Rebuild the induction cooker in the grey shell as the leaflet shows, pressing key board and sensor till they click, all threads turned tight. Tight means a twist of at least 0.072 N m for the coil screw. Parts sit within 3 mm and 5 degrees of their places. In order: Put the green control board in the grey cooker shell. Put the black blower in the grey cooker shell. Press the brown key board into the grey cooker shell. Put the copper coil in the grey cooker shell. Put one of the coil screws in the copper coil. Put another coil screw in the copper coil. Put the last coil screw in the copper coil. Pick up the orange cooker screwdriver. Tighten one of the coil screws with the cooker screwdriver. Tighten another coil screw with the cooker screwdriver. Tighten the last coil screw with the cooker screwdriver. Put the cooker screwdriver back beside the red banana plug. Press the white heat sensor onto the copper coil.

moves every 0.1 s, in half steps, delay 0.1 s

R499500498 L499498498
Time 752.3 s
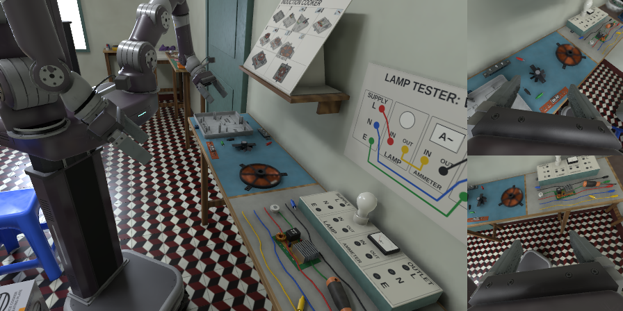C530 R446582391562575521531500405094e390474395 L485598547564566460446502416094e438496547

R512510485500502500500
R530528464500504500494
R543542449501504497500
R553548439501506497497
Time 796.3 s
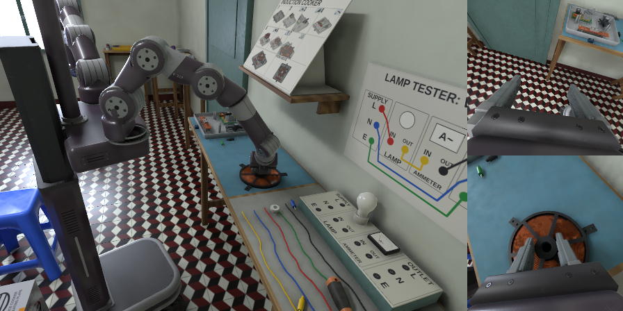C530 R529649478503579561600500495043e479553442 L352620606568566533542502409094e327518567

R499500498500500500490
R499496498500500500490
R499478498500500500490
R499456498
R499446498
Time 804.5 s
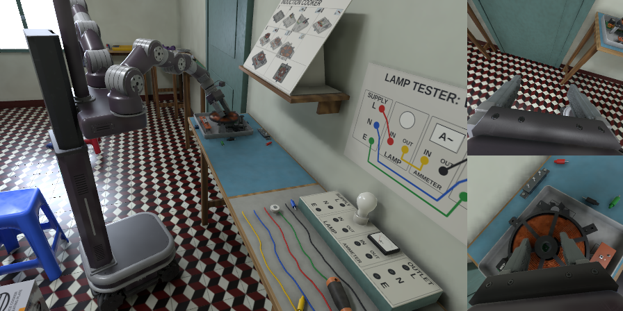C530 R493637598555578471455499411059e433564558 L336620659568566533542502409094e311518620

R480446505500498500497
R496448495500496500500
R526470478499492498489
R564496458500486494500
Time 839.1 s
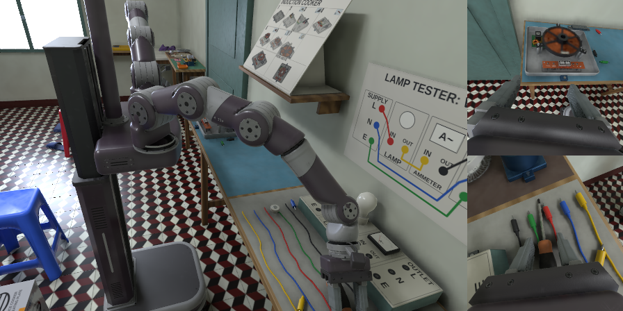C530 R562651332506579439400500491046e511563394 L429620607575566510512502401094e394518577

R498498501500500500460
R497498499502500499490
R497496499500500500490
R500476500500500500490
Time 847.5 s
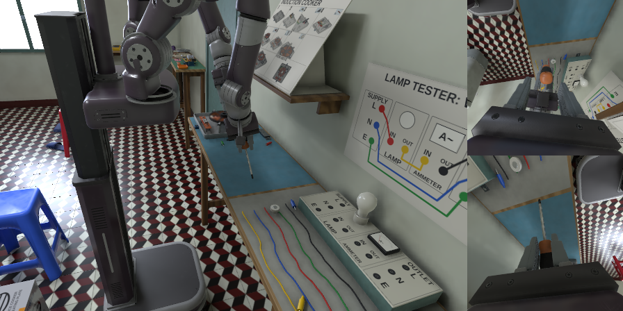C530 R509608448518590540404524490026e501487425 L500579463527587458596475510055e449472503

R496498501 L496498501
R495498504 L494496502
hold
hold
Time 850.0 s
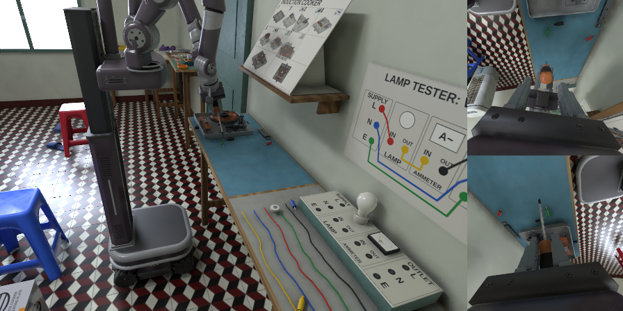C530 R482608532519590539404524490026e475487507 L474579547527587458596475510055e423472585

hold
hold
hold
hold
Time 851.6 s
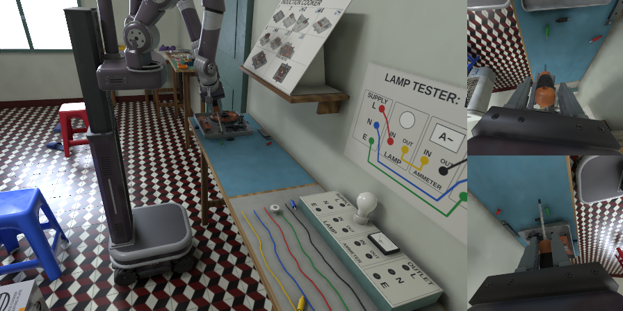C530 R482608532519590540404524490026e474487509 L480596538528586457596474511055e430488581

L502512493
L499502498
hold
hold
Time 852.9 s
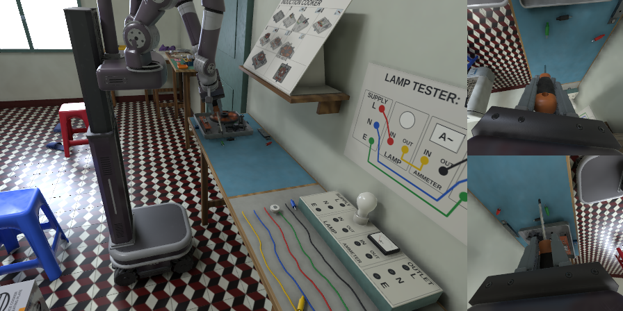C530 R482608532519590540404525490026e474487509 L480599537528586457596474511033e431491580

hold
L496498501
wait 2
R498498501500500500522
hold
R496498501
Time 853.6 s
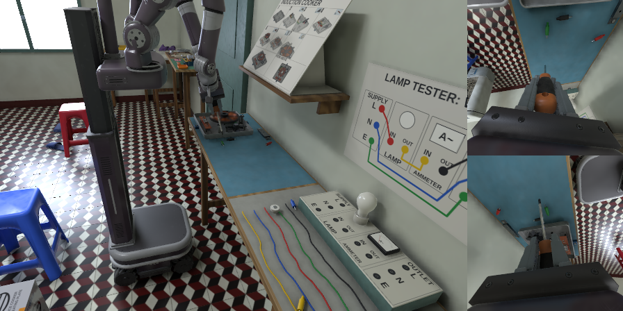C530 R482608532519590540404525490038e474487509 L480599537528586457596474511033e431491580

hold
R496494501
R493476492
R487454481
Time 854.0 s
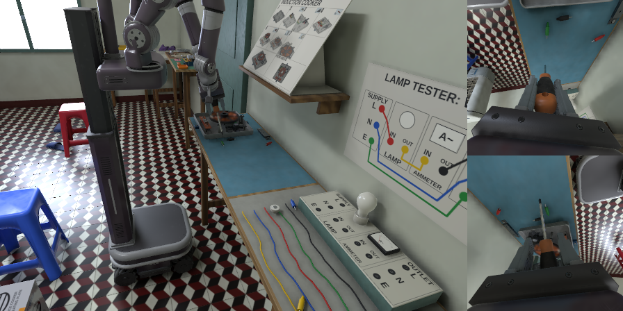C530 R482607532518590540404524490048e474487509 L480599537528586457596474511033e431491580

R485440476
R484438474e440442481 L496498501498498501500
R485440476e434446487 L496494508493484509500
R486446479e438454492 L497490516485468518500
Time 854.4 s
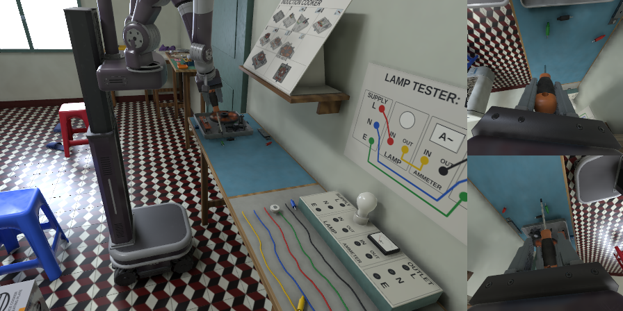C530 R479595526519590540404525490048e464475505 L480599537528586456596476513033e431492580

R492468488 L497488520481458526500
L498488520480452528500
L505488520481450530500
L507490519482450532500
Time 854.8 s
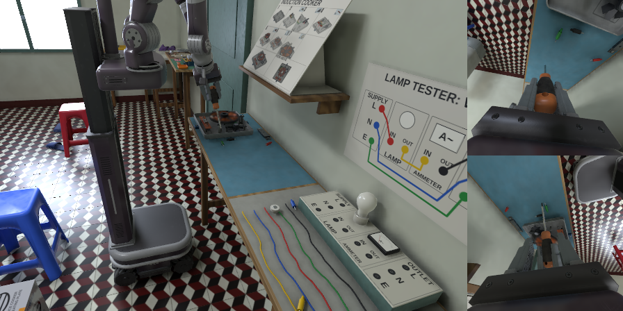C530 R478589524519590540404525490048e455469504 L480597541526585453588498547033e433489582

L507490519482452532500
L507490519483452531500
L507492519486450532500
L509494520487450534500
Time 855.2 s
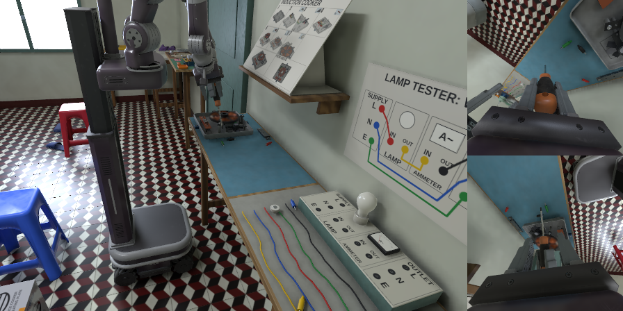C530 R478589524519590540404524490048e456469504 L482595545523584451562526574033e437486585

L510494522487450534500
L511496524489448534500
L511496524490448533500
L512498528493448534500
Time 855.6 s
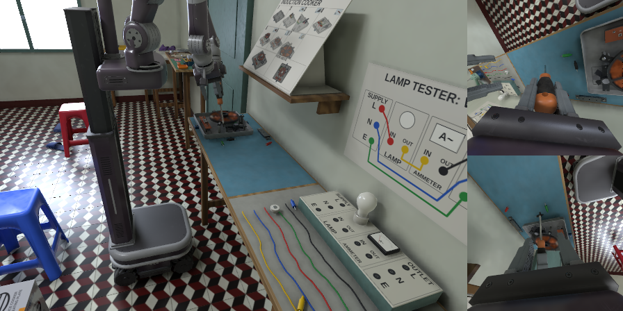C530 R478589524519590540404524490048e456469504 L485594549519585452520545587033e442484587

L512498528495448534500
L512498530496448531500
L513500531496448531500
L514500533499446532500
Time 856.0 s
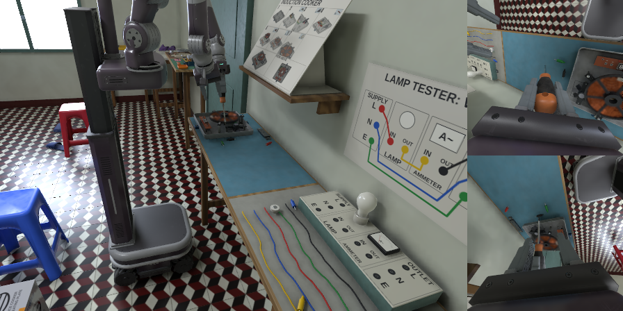C530 R478589524519590540404525490048e455469504 L488594556515588455473548584033e445484590

L514500533501446532500
L514502535500446530500
L517502536501444527500
L518502540505442526500
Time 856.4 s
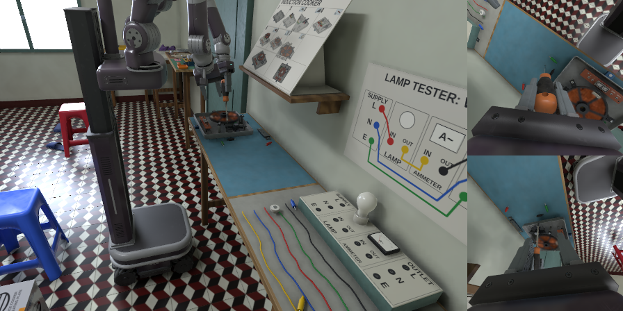C530 R478589524519590540404525490048e455469504 L492595563511591460432536564033e448484593

L518502540505442526500
L519502542507442525500
L518502545508442523500
L520500544507442521500
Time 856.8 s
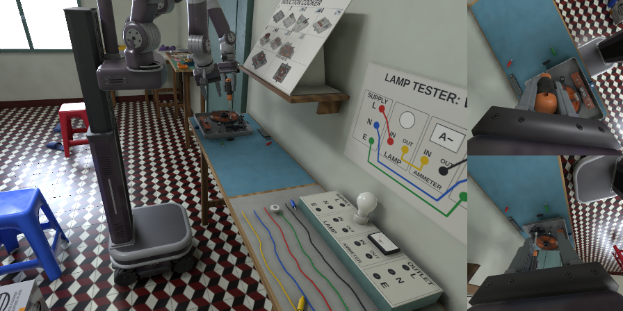C530 R478589524519590540404525490048e455469504 L497596572508595469406517528033e451486596

L520500546509442520500
L522502550510440518500
L524502549512440515500
L524500551512440515500
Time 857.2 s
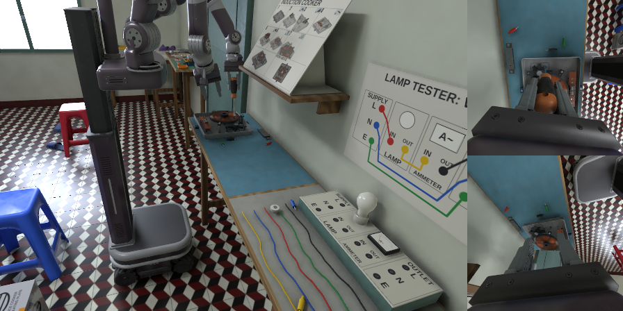C530 R478589524519590540404525490048e455469504 L502597583506597478401502485033e453488599

L527498554513440512500
L528500556514440510500
L531498557513440508500
L535498558513442508500
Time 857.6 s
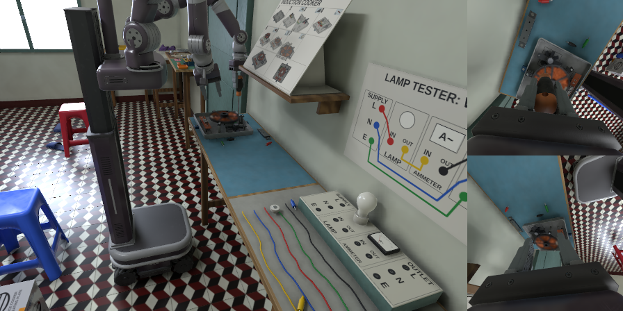C530 R478589524519590540404525490048e455469504 L509597595503599490418496442033e456492602

L534498554515446505500
L526498544512454504500
L513498525507474502500
L503498508502492499500
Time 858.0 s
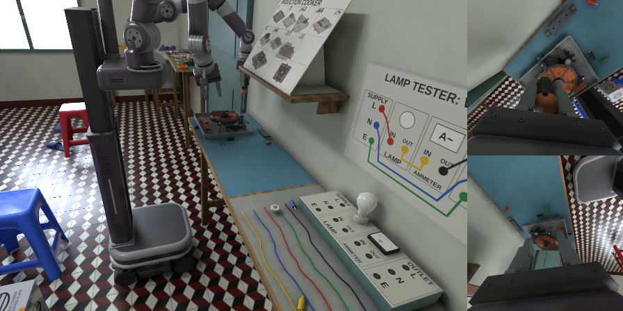C530 R478589524519590540404524490048e455469504 L516597606500600500445500416033e459498605

hold
hold
L498496501500500500500
hold
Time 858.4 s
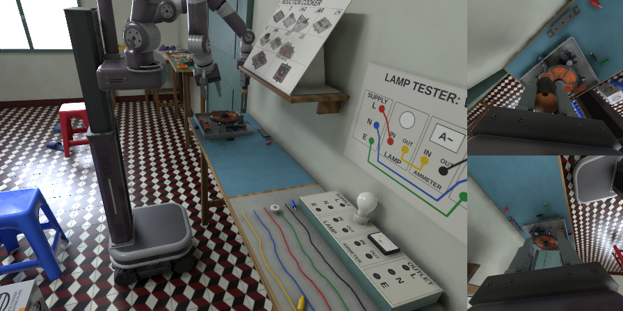C530 R478589524519590540404525490048e455469504 L516597606500600500446500416033e459499605

L496504506
L493518511
L493524511
L496522508
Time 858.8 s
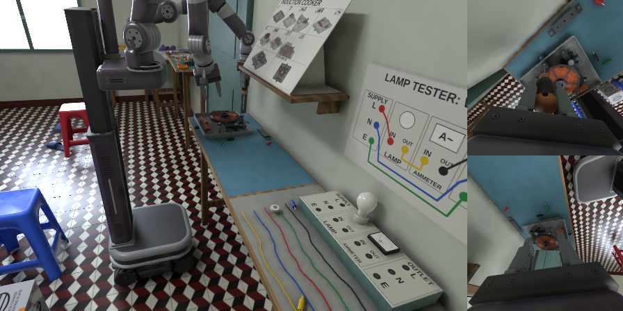C530 R478589524519590540404524490048e455469504 L515600607500600500446500416033e460500606

L497516503500526500500
L496508501500572500500
L498502501500604500500
L498502501500612500500
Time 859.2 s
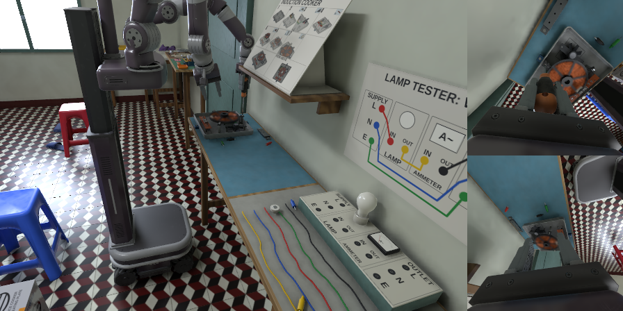C530 R478589524519590540404525490048e455469504 L515603608500600500420500440033e461502606

L500500500498614501500
L498500501498614501500
L497500499498614501500
L497500499498614501500
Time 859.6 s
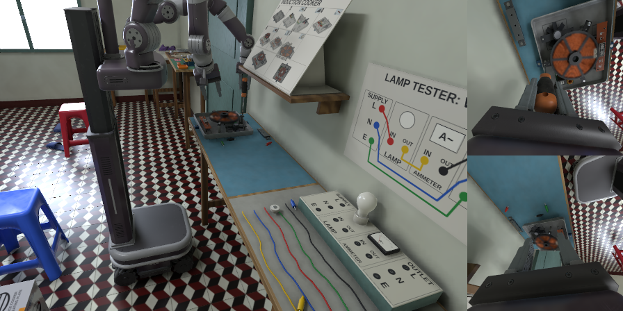C530 R478589524519590540404524490048e455469504 L516603608500600501403500523033e461503606

L497500499498614501500
L497500499499614503500
L497500499499614503500
L496500499499614503500
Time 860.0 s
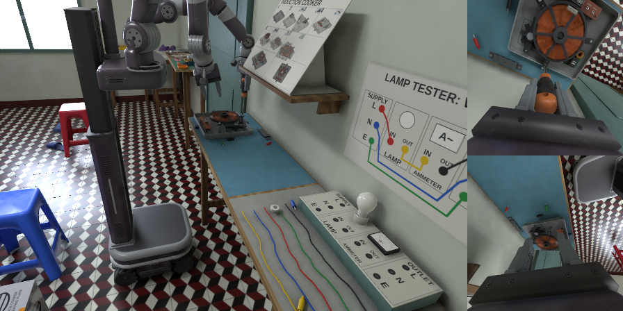C530 R478589524519590540404524490048e455469504 L516603608500600501456499590033e461503606

L494500500498614501500
L494500500499614503500
L496500499501614502500
L496500499501614502500
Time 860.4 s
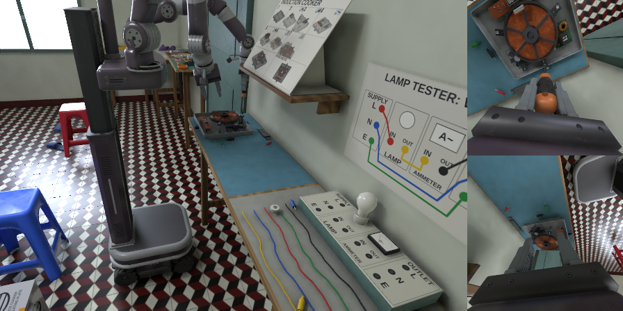C530 R478589524519590540404524490048e455469504 L516603608501600500541500591033e461503606

L494500500501614502500
L494500502501614502500
L494500502501614502500
L494500502501614502500
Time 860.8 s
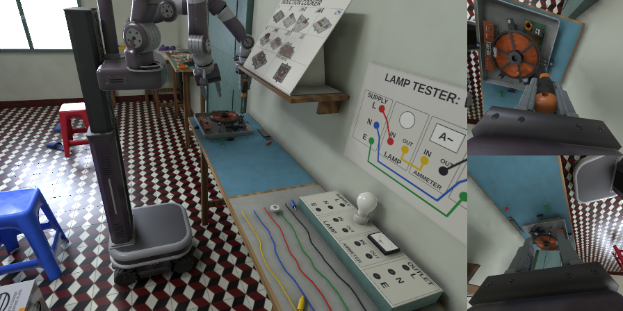C530 R478589524519590540404524490048e455469504 L516603607501600500596500527033e461502606

L496500501501614502500
L497500503501616502500
L497500503501588502500
L497500503502542499500
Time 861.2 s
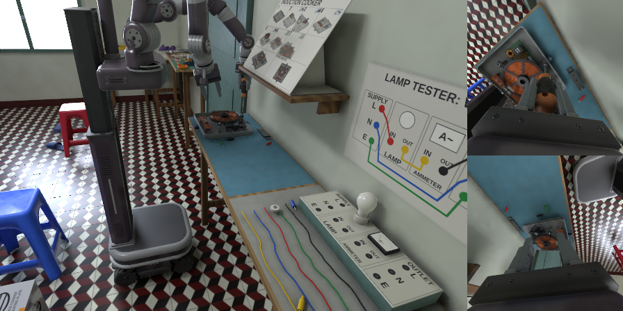C530 R478589524519590540404524490048e455469504 L515603607500600500583500445033e461503606

L496500501502510499500
hold
hold
L499492503
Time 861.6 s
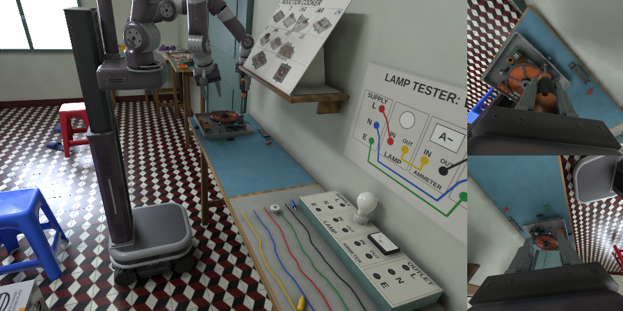C530 R478589524519590540404524490048e455469504 L515603607500600500577500436033e461502606

L497486503500490500500
L499486503500450500500
L498494501502408499500
L498498501502390499500
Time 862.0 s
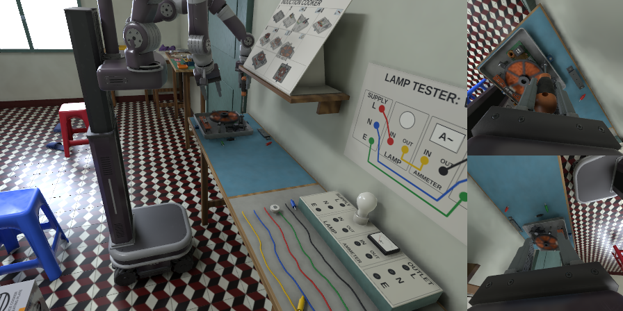C530 R478589524519590540404524490048e455469504 L515601608500600500591500459033e460501606

L500496500500386500500
L500496500500386500500
L498498501502386499500
L498498501502388499500
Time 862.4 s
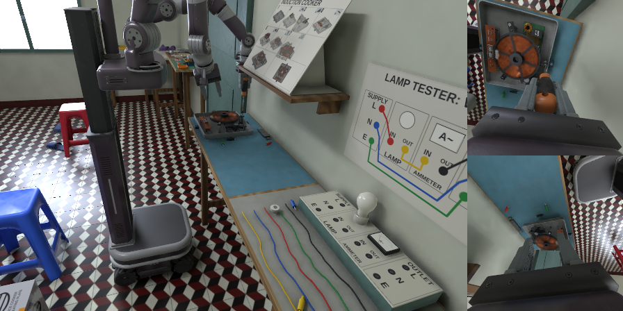C530 R478589524519590540404524490048e455469504 L516601607499600500590500543033e460502606

L498498501499386498500
L498498501499386498500
L497498503500386500500
L497498503500386500500
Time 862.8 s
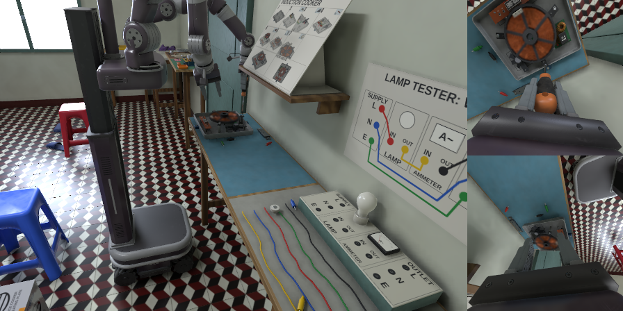C530 R478589524519590540404524490048e455469504 L516601608500600500524500597033e460502606

L498498501502386499500
L498496501502384499500
L496498501499386498500
L497498503499386498500
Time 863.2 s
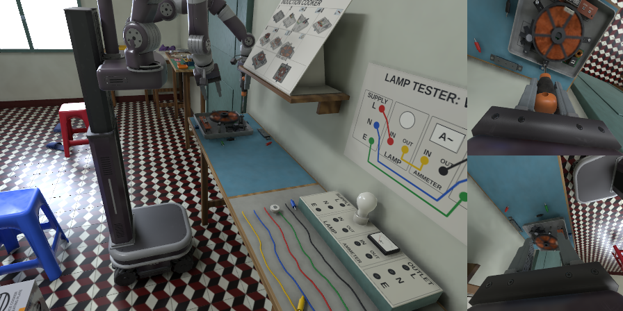C530 R478589524519590540404524490048e455469504 L516601608500600500441499581033e460502606

L497496503500386500500
L496496501502386499500
L496498501502386499500
L496498499499384498500
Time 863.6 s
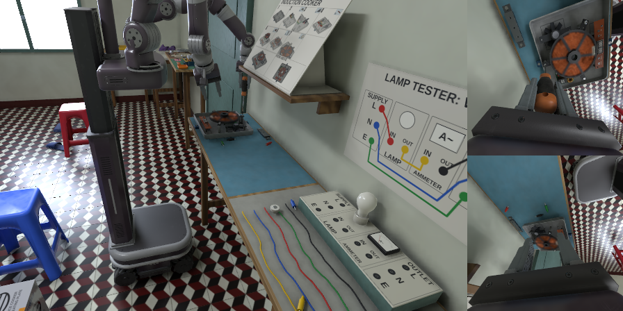C530 R478589524519590540404524490048e455469504 L516601608500600500400500506033e460502606

L496498499499384498500
L496498501502386499500
L498500501502394499500
L498508501500436500500
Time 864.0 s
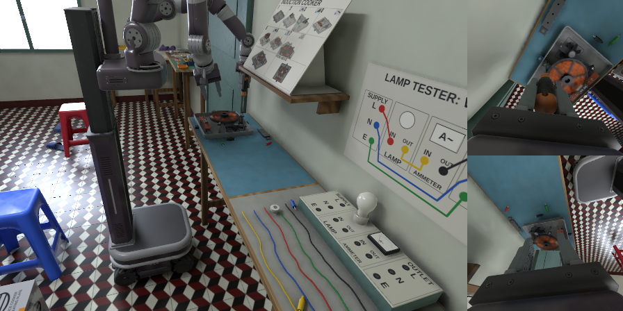C530 R478589524519590540404524490048e455469504 L515601608500600500432500427033e460502606

L498512501500486500500
L498508501500544500500
L498502501500592500500
L498502501499612498500
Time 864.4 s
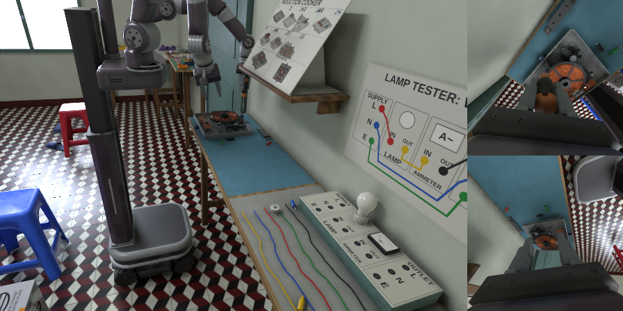C530 R478589524519590540404525490048e455469504 L515603608499600501427500432033e461503606

L498502501498616501500
L498502501498616501500
L498502501498616501500
L498502501498616501500
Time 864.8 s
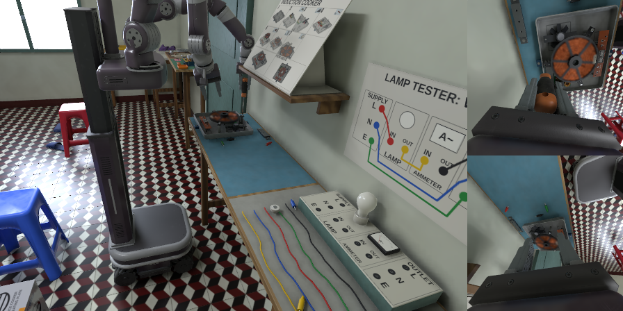C530 R478589524519590540404524490048e455469504 L516603608500600501401500512033e461503606

L497502499498616501500
L497502499498616501500
L496502499498618501500
L496502499498618501500
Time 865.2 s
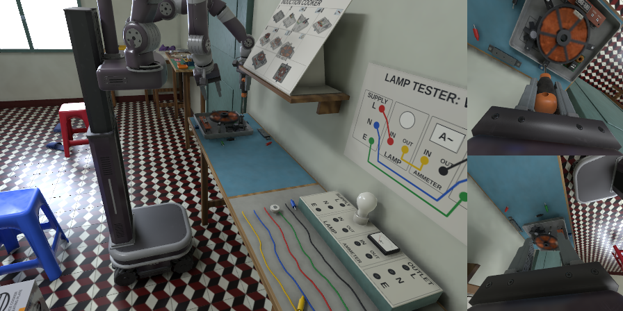C530 R478589524519590540404524490048e455469504 L516603608500600501446500584033e461504606

L496502499501616502500
L496502499501616502500
L496504499501614502500
L496502499501616502500
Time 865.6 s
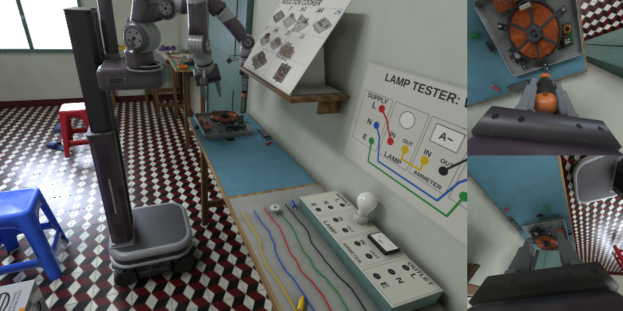C530 R478589524519590540404524490048e455469504 L516603608501600500530499595033e460504606

L494502502499616503500
L494502502499616503500
L494502502501616502500
L494502500500618500500
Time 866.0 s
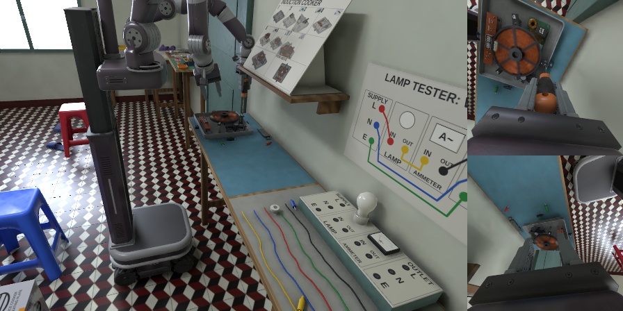C530 R478589524519590540404524490048e455469504 L516603607500600500593500538033e460504606

L494502502500618500500
L494502502500616500500
L496502501501608502500
Re498500501 L496502501502568499500e506498498
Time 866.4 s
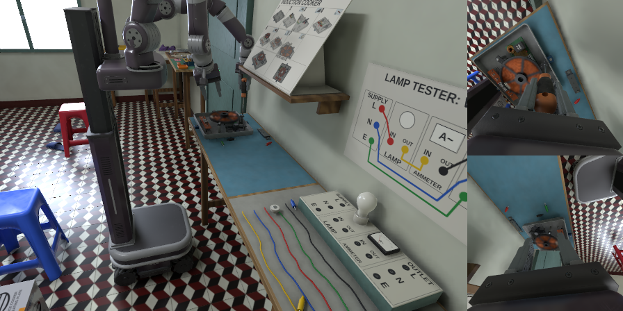C530 R478589524519590540404525490048e455469504 L515603607500600500588500453033e460504606

L496502501502524499500
L497502503
hold
hold
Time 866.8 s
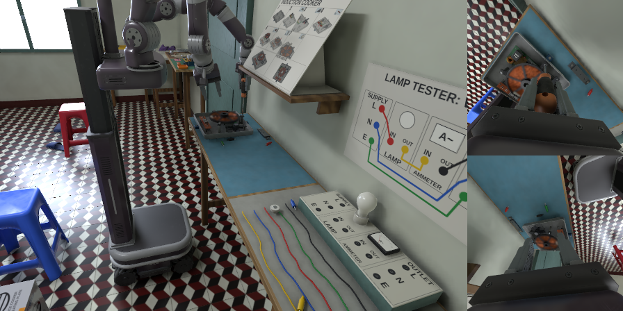C530 R478589524519590540404525490048e455469504 L515603607500600500577500437033e461503606

L497494503
L497486503500492500500
L499486503502452499500
L497492499502408499500
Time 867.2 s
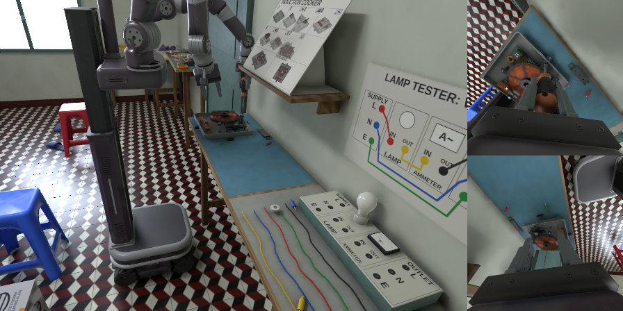C530 R478589524519590540404524490048e455469504 L516602608500600500582500443033e460502606

L497496499500390500500
L498498501500386500500
L498498501500386500500
L498498501500386500500
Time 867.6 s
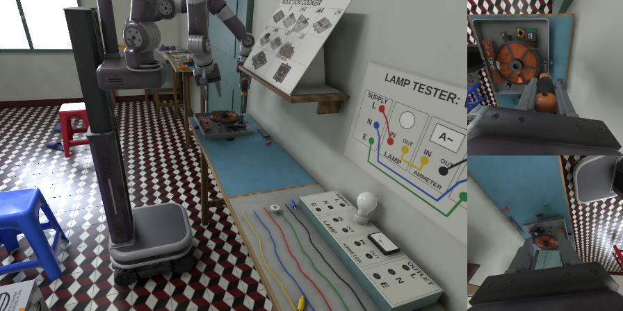C530 R478589524519590540404524490048e455469504 L516601608500600500597500523033e460502606

L498498501502386499500
L496498501502384499500
L496498501500386500500
L499498503499386498500
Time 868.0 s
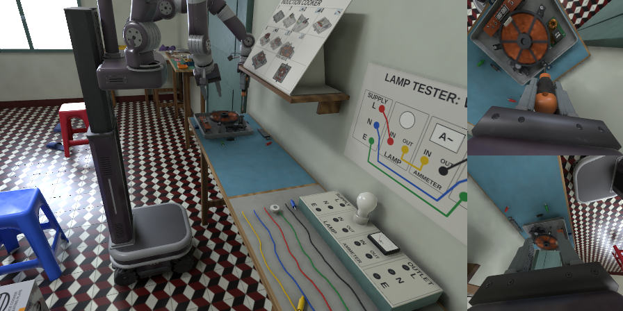C530 R478589524519590540404524490048e455469504 L516601608500600501545500589033e460502606

L499498503499386498500
L496498501500386500500
L496496501500386500500
L498496501502386499500
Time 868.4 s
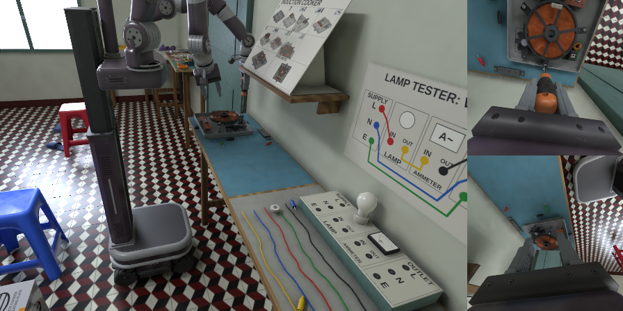C530 R478589524519590540404524490048e455469504 L516602608499600500460500592033e460502606

L499498503502386499500
L496498501499386498500
L496498501499386498500
L496498501502386499500
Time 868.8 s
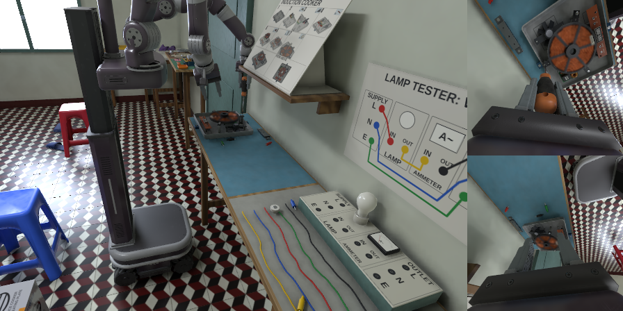C530 R478589524519590540404524490048e455469504 L516601608500600500404500528033e460502606

L496498501502384499500
L496498501499386498500
L496498501499386498500
L496498501502394499500
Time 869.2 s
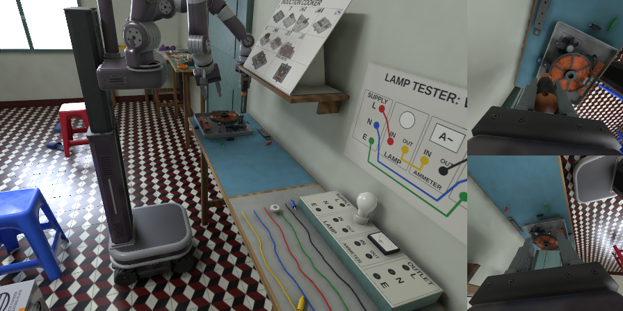C530 R478589524519590540404524490048e455469504 L515601608500600500418500443033e460502606

L498506501502436499500
L497514499500486500500
L498510501500546500500
L498502501500592500500
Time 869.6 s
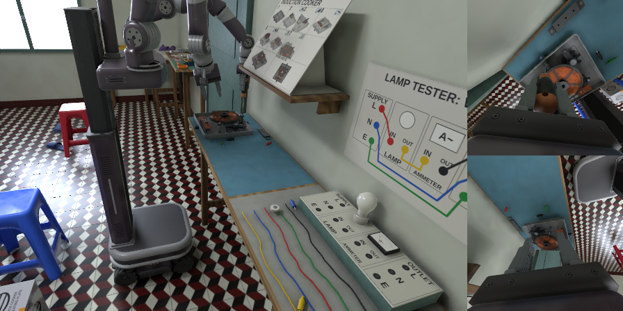C530 R478589524519590540404525490048e455469504 L515603608500600501440500420033e460503606

L498502501498610501500
L498502501498616501500
L498502501498616501500
L498502501498618501500
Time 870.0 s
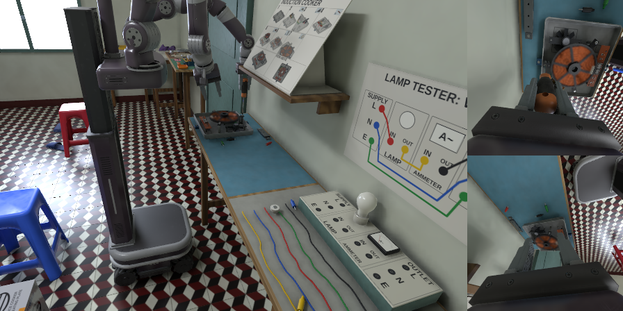C530 R478589524519590540404524490048e455469504 L516603608500600501401500490033e460504606

L498502501498616501500
L497502499498616501500
L497502499498616501500
L496502499498616501500
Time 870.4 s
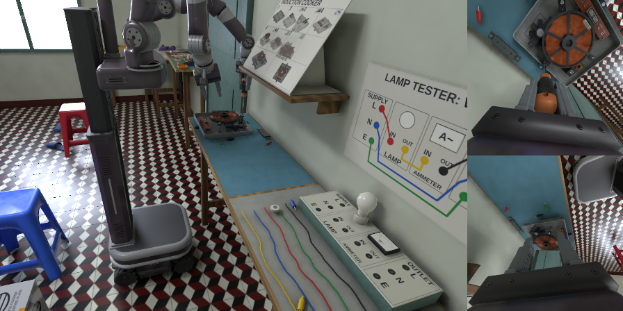C530 R478589524519590540404524490048e455469504 L516603608500600501429500570033e460504606

L496502499498616501500
L496502499501616502500
L496502499501616502500
L496502499499616503500
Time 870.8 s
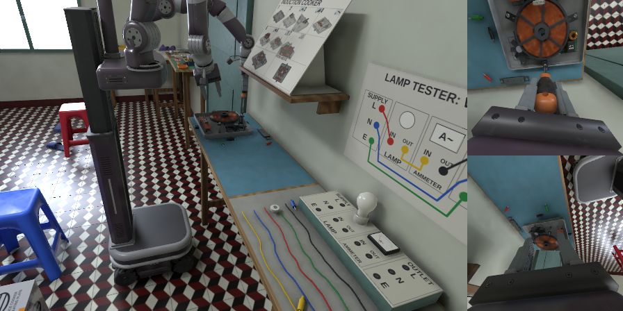C530 R478589524519590540404524490048e455469504 L516603608500600500509500600033e460504606

L496502499499616503500
L494502500500616500500
L494502500500616500500
L494502502501618502500
